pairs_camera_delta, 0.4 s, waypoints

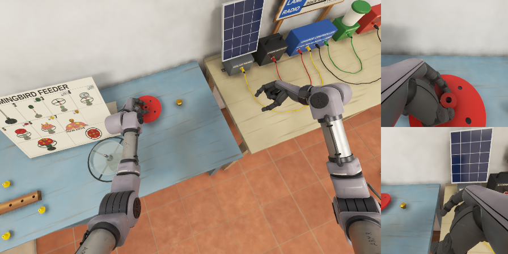R 275 -98 711, -60 45 67, -15 -88 46, 32, tips 15 14 125, 23 78 126, 5 44 74, -11 40 66, -27 38 59. L -222 -94 900, 53 3 85, 56 74 -38, 12, tips 13 -27 124, 22 -65 126, 5 -44 69, -11 -40 61, -27 -38 56. Base. Camera 855, 0 -36 -93

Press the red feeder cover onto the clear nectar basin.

R: position x=+0 y=+0 z=+0 grip=-1 thumb thumb_x=+0 thumb_y=-1 thumb_z=+0 index index_x=+0 index_y=+0 index_z=+0 middle middle_x=+0 middle_y=+0 middle_z=+0 ring ring_x=+0 ring_y=+1 ring_z=+0 little little_x=+0 little_y=+0 little_z=+0 | L: position x=-20 y=+19 z=-78 rotation rx=+0.0 ry=-2.3 rz=-6.2 grip=-12 thumb thumb_x=+5 thumb_y=-15 thumb_z=-4 index index_x=-1 index_y=+16 index_z=-6 middle middle_x=+0 middle_y=+0 middle_z=-5 ring ring_x=+0 ring_y=-1 ring_z=-4 little little_x=+0 little_y=-1 little_z=-3 | base forward=+0 left=+0 turn_left=+0.0
